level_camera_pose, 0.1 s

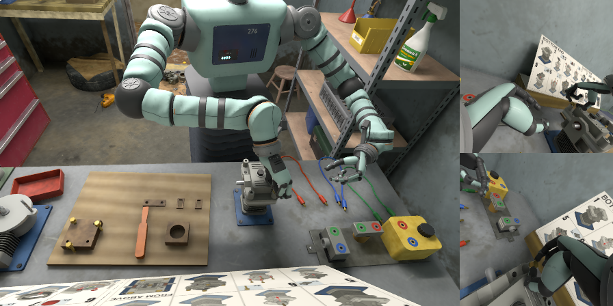R 146 520 371, -1 100 1, 48 1 -88, 7, tips 14 25 89, 15 53 91, 5 37 59. L 313 521 440, -96 26 -8, -9 0 100, 12, tips 13 -22 104, 13 -56 105, 5 -37 62. Base. Camera 678, 4 72 69, 100 -6 0
R537630343499600501548501412007t500500500i500500500m500500500 L578630360404526492491500600012t500500500i500500500m500500500 B500500500

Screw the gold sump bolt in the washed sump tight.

R537630342500600500585501448008i499501500m500500502
